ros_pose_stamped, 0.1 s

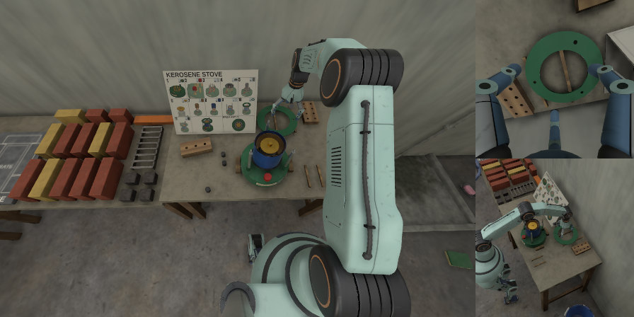R 627 -26 121, 0 1 -100, 70 72 1, 116, tips 0 -66 147, 57 33 147, -57 33 147. Base. Head 0 62. Camera 35 210 747, 46 0 -89, 0 -100 0
pose: {position: {x: 0.6272, y: -0.0257, z: 0.1210}, orientation: {x: -0.376, y: -0.927, z: -0.003, w: 0.000}}
gripper: {position: 0.1155}
thumb: {thumb_x: 0.0000, thumb_y: -0.0659, thumb_z: 0.1468}
index: {index_x: 0.0568, index_y: 0.0329, index_z: 0.1467}
middle: {middle_x: -0.0569, middle_y: 0.0329, middle_z: 0.1471}
base: {forward: 0.0000, left: 0.0000, turn_left: 0.000}
head: {pan: 0.001, tilt: 1.088}

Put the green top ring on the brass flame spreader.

pose: {position: {x: 0.6350, y: -0.0299, z: 0.0829}, orientation: {x: -0.381, y: -0.924, z: -0.001, w: -0.006}}
gripper: {position: 0.1154}
thumb: {thumb_x: 0.0000, thumb_y: -0.0661, thumb_z: 0.1468}
index: {index_x: 0.0571, index_y: 0.0330, index_z: 0.1469}
middle: {middle_x: -0.0572, middle_y: 0.0330, middle_z: 0.1470}
base: {forward: -0.0001, left: 0.0000, turn_left: 0.000}
head: {pan: -0.001, tilt: 1.085}
